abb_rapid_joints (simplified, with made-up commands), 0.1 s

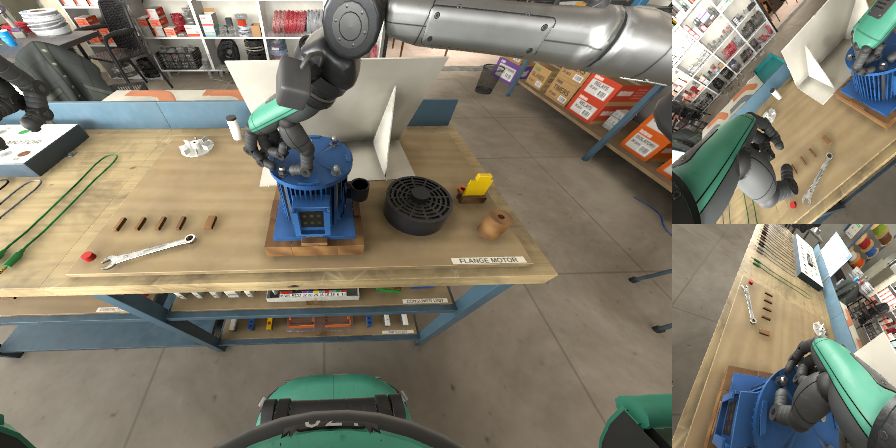R joints 113 30 -91 106 98 -57 9, 440 70 177, 1 -1 -100, 36 93 -1, 13, tips 17 27 106, 18 67 107, 7 43 74, -10 41 64, -21 39 59. L joints 121 96 -74 129 98 -88 25, 375 327 276, 0 0 -100, -98 18 0, 11, tips 17 -28 107, 18 -66 108, 6 -43 74, -10 -40 66, -22 -39 59. Torso joints 226. Base. Head -2 43. Camera 144 -3 410, 63 -2 -78, -3 -100 0
T_ROB_R: MoveAbsJ [112.8,30.2,-90.5,106.3,98.1,-56.7,9.0], v10, fine, tool0;
T_ROB_R: g_MoveTo 13.0;
T_ROB_R: Set_thumb [17.1,26.9,106.1];
T_ROB_R: Set_index [17.5,66.6,107.5];
T_ROB_R: Set_middle [6.6,43.3,73.6];
T_ROB_R: Set_ring [-10.0,40.8,64.1];
T_ROB_R: Set_little [-21.3,39.2,58.5];
T_ROB_L: MoveAbsJ [121.5,96.0,-73.8,128.7,98.2,-87.8,24.7], v10, fine, tool0;
T_ROB_L: g_MoveTo 11.3;
T_ROB_L: Set_thumb [17.2,-28.2,106.8];
T_ROB_L: Set_index [17.6,-65.7,107.6];
T_ROB_L: Set_middle [6.4,-43.3,73.7];
T_ROB_L: Set_ring [-9.5,-39.8,66.0];
T_ROB_L: Set_little [-21.5,-38.8,59.5];
Set_torso [226.2];
Set_base [0.0,0.0,0.0];
Set_head [-1.9,42.9];

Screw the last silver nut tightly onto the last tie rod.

T_ROB_R: MoveAbsJ [105.4,26.5,-84.0,95.7,113.2,-64.7,-27.4], v500, fine, tool0;
T_ROB_R: g_MoveTo 13.3;
T_ROB_R: Set_thumb [17.1,27.1,106.0];
T_ROB_R: Set_index [17.1,66.5,107.3];
T_ROB_R: Set_middle [6.6,43.3,73.7];
T_ROB_R: Set_ring [-10.0,40.8,66.1];
T_ROB_R: Set_little [-21.0,39.2,58.7];
T_ROB_L: MoveAbsJ [121.4,96.1,-73.8,128.7,98.2,-87.7,24.6], v10, fine, tool0;
T_ROB_L: g_MoveTo 11.4;
T_ROB_L: Set_thumb [17.2,-28.2,106.7];
T_ROB_L: Set_index [17.6,-65.5,107.5];
T_ROB_L: Set_middle [6.4,-43.4,73.9];
T_ROB_L: Set_ring [-9.5,-39.8,66.1];
T_ROB_L: Set_little [-21.2,-38.9,58.9];
Set_base [-0.1,-0.1,0.0];
